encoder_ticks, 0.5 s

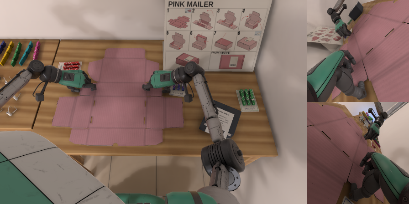R joints 51 26 -32 59 88 -75 -90, 598 -146 8, 18 22 -96, -3 98 22, 35, tips 18 11 109, 16 79 107, 6 44 75, -10 41 66, -21 39 60. L joints 68 36 -70 57 119 -61 -95, 601 155 6, 18 -20 -96, 4 98 -20, 35, tips 16 -11 109, 16 -79 107, 6 -44 75, -10 -41 66, -21 -39 60. Torso joints 220. Base. Camera 110 -143 781, 49 0 -87, 0 -100 0
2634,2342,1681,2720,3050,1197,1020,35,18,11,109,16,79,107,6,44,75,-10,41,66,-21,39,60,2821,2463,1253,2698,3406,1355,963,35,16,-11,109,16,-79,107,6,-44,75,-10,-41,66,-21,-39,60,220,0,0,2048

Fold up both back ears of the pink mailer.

2651,2331,1674,2775,3042,1191,1094,25,15,21,104,16,79,107,6,44,75,-10,41,66,-21,39,60,2860,2457,1228,2747,3413,1370,1027,26,15,-20,105,16,-79,107,6,-44,75,-10,-41,66,-21,-39,60,221,0,0,2048
